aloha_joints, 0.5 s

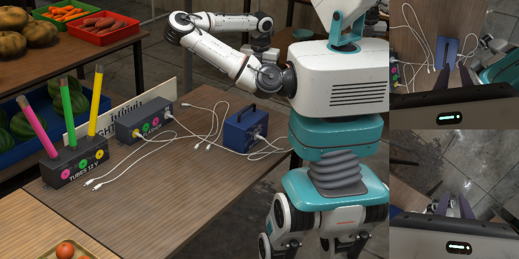R joints 102 55 -87 102 -80 101 -112, 451 -281 232, 0 0 -100, -35 -94 0, 30. L joints 136 56 -113 140 119 -83 47, 271 200 231, 0 0 -100, -50 -86 0, 29. Torso joints 362. Base. Camera -1239 671 1068, 83 -14 -54, -16 -99 0
[2.381, 0.974, -1.966, 2.440, 2.080, -1.444, 0.817, 0.22, 1.787, 0.965, -1.521, 1.775, -1.398, 1.767, -1.957, 0.23, 0.362, 0.000, 0.000, 0.000]

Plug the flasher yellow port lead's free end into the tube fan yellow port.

[2.268, 1.063, -2.078, 2.281, 1.874, -1.441, 0.825, 0.22, 1.787, 0.965, -1.521, 1.775, -1.398, 1.766, -1.957, 0.23, 0.362, 0.000, 0.000, -0.001]
